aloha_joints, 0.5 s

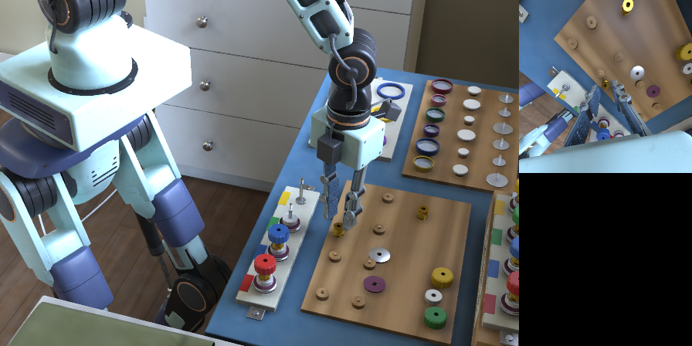R joints 2 38 19 113 -21 33 -54, 468 109 58, 0 1 -100, 100 -8 0, 27. Torso joints 373. Base. Camera 949 -699 873, -49 61 -62, 78 63 0
[0.037, 0.656, 0.340, 1.966, -0.372, 0.576, -0.940, 0.20, 0.373, 0.000, 0.000, 0.000]

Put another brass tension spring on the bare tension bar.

[0.024, 0.677, 0.325, 1.968, -0.381, 0.551, -0.926, 0.20, 0.373, 0.000, 0.000, 0.000]
